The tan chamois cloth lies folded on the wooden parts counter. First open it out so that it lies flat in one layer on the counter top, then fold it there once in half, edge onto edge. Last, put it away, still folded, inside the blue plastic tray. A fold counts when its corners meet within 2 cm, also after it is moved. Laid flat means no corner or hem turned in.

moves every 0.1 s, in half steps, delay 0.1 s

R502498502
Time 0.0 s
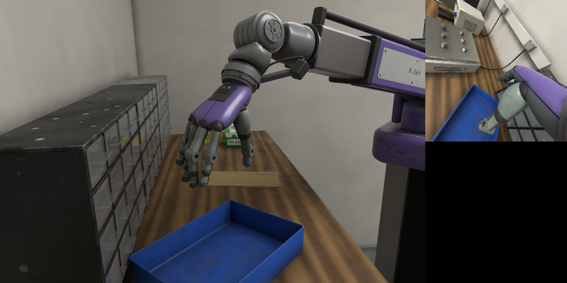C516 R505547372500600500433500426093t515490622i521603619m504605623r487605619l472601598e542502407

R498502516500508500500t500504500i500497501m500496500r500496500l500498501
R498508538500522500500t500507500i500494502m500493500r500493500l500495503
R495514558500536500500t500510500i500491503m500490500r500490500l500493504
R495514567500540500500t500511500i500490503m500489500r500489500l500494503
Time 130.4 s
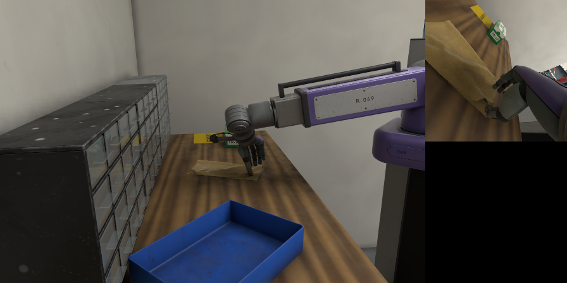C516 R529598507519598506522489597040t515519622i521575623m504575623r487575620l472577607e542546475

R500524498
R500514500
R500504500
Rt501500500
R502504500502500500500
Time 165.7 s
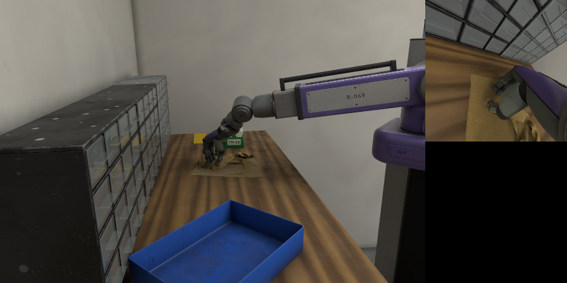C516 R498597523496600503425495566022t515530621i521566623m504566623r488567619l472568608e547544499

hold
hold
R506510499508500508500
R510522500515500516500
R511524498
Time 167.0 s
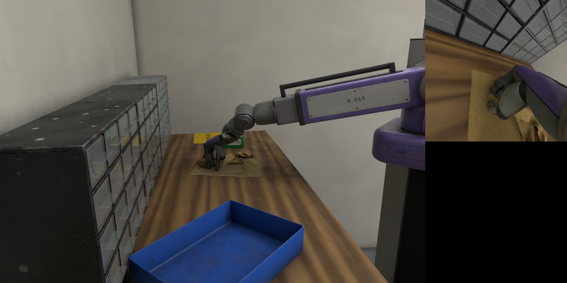C516 R498602524493600506425491566022t515530621i521566623m504566623r488567619l472568608e548549499

hold
R500500500497500495500t500502500i500498500m500496500r500496500l501496500
R498500502493500492500t500504500i500497500m500495500r500495500l501494500
Ri500497500m500495500r500495500
Rt500503501i500497500m500495500r500495500l500496500
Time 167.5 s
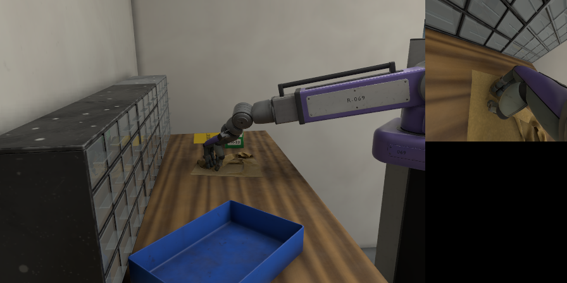C516 R498602524496600504425495566018t515531621i521565623m504563623r488564619l473565608e546549500

R500498500t500503501i500496500m500495500r500495500l500496500
R500498502498500498500t500504500m500495500r500495500l500496500
Rt500505500i500496499m500495500r500495500l500496500
R498498502t500505500i500495499m500495500r500495500l500496500
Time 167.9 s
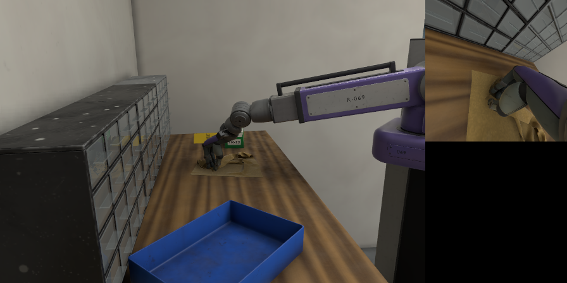C516 R497602525497600503425496566011t515534622i521561623m504558623r488559619l473561608e546548501

Rt500505500m500495500r500495500l500496499
R498498502498500500500t500505500i500501500m500495500r500495500l500495499
R500500502498500498500t500505500i500499500m500494500r500495500
R500498502498500498500t500506500i500496499r500496500l500500501
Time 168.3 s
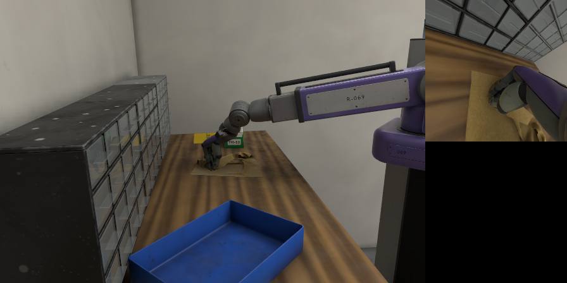C516 R497602525498600502425497566000t515540622i521556621m504553623r488553620l473555607e545548501

R500498500t499506499i500496499l500501500
Rt500507499i500495499l500499500
Rt500504498i500495498l500496499
Rl500500501
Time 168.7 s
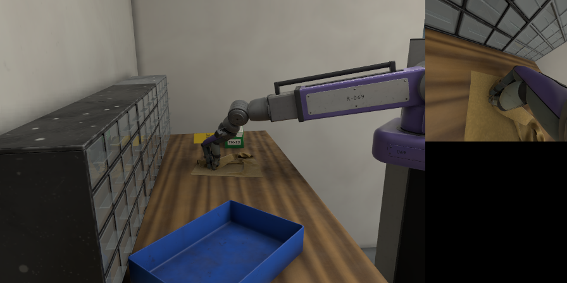C516 R497602525499600501425499566000t515541624i521555621m503551625r488548620l472554607e544547502

Rl500498500
Ri499505501l500498500
Rt500504499i499506502
hold
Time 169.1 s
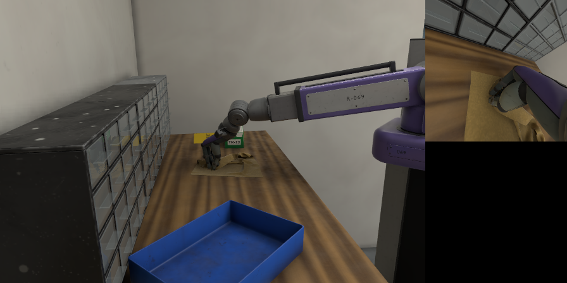C516 R497602525499600501425499566000t515540623i521556621m503550624r488548620l472551606e544547502

hold
Ri500499500
Ri500496499
hold
Ri500496499
Ri500498500
hold
Ri500497499
Ri500496499
R500492500
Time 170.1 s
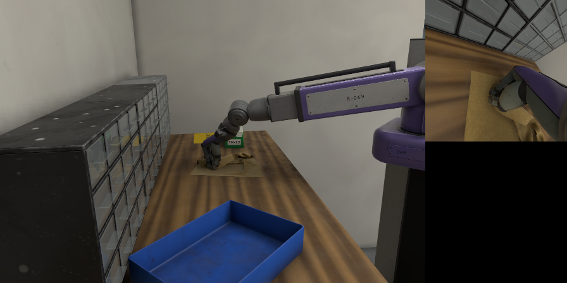C516 R497602525499600501425499566000t516540624i521555621m503550624r488548620l472550606e544547502

R498478502i500498499
R493462505500504500500i500496499
R488448510502512500500
R484442519504524501500i500497499
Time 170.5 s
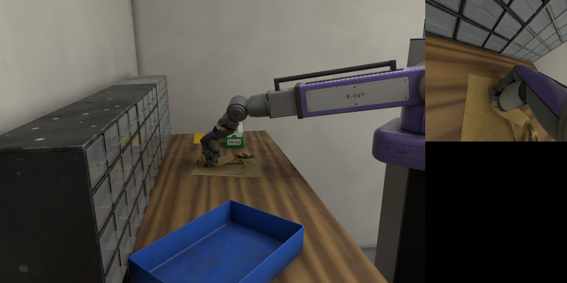C516 R496597526499600501426499567000t516540624i521555621m503550624r488548620l472550606e544544502

R479440530504532501500i500496498
R476446542505538503500i500495498
R477452550505540503500i500496499
R477462558506540501500i500506501
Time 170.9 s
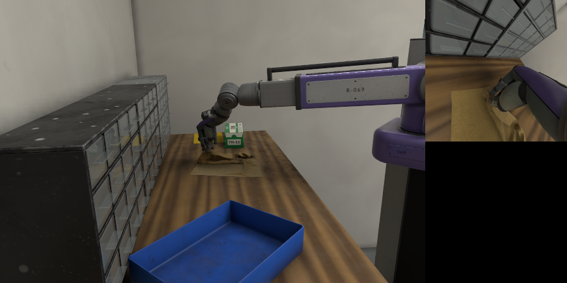C516 R492586532498600504442496582000t515540624i522554620m503550624r488548620l472550606e537536503

R478474563506540501500
R481488567506540501500i499502500
R485500568508540502500i500495499
R487512567508540502500i500497499
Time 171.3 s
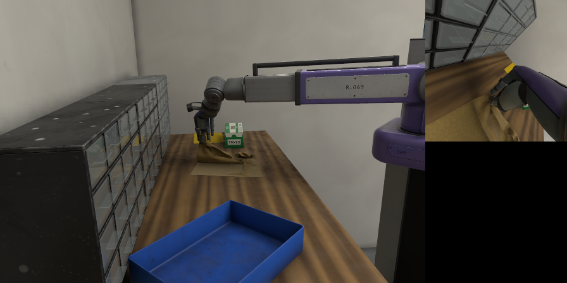C516 R488582545499600507466493594000t516540624i521558622m503550624r488548620l472550606e526533508

R490524565506540501500i500503501
R492534564505540503500i500501500
R496542556505540503500i500497499
R497550549506536501500i500496499
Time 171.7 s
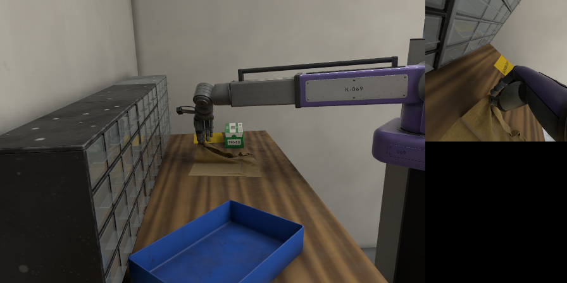C516 R486587558500599511492489599000t516541624i521557622m503550624r488548620l472550606e516537516

R499552541506528501500i500503501
R501550531504518501500
R503540521i499500500
R504526511i500495499
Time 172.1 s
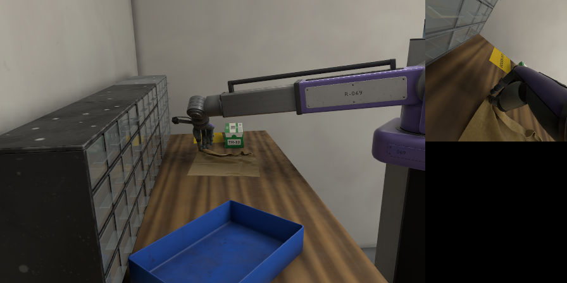C516 R485596565501599514509486599000t516541624i521558622m503550624r488548620l472550606e510547522

Ri500495499
Ri500496499
R500498498i500495498
hold
Rt499502498i500498499m501504499r500505500l500505501
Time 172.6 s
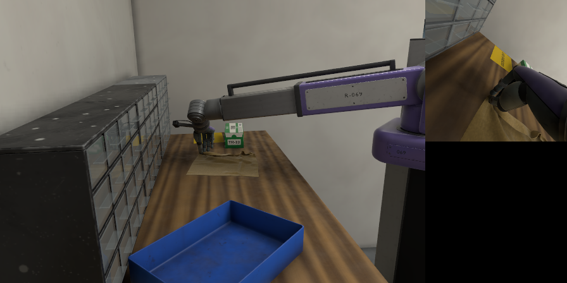C516 R486600567501599514510486599000t516540624i521555621m503550624r488548620l472550606e510550523

Rt499499498i499502501m501508498r500507500l500508501
Rt499495498i499506502m501514500r500511500l500511502
Rt500490497i499511502m500511498r500510500l500514501
Rt500488500i500511502m500510500r500511500l499512501
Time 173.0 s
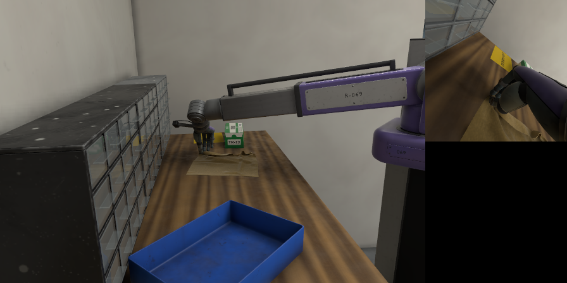C516 R486600567501599514510486599002t515539622i521556621m504557623r488555620l472557608e509550523

Rt500488501i500511501m500509500r500512500l501508500
Rt500489501i500511500m500510500l501508500
Rt500491500i500510500m500509500r500509500l501509499
Ri500505499r500507500l500508499
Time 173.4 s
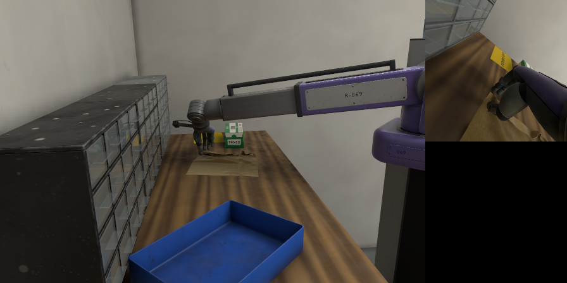C516 R486600567501599514510486599029t515526622i521570624m504570623r488568620l472569608e509550523

Rt500497500
hold
hold
hold
hold
